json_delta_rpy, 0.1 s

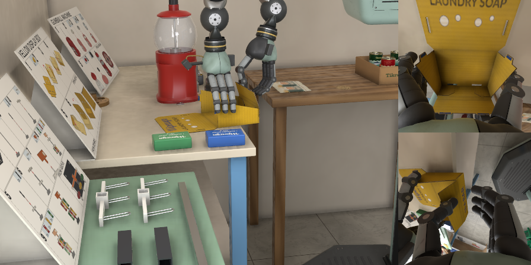R 380 -80 71, 29 24 -93, -89 -28 -35, 26, tips 0 -23 144, 23 21 147, 0 22 146, -23 22 147. L 481 4 52, 0 1 -100, 29 -96 -1, 126, tips 0 89 136, 23 -89 137, 0 -84 141, -23 -81 142. Base. Camera 456 1525 460, 5 -95 -31, -100 -4 -3

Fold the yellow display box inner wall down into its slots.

{"right": {"position": {"x": 4.1, "y": 0.3, "z": -3.7}, "rotation": {"roll": 0.0, "pitch": 0.0, "yaw": 0.3}, "grip": 0.22}}
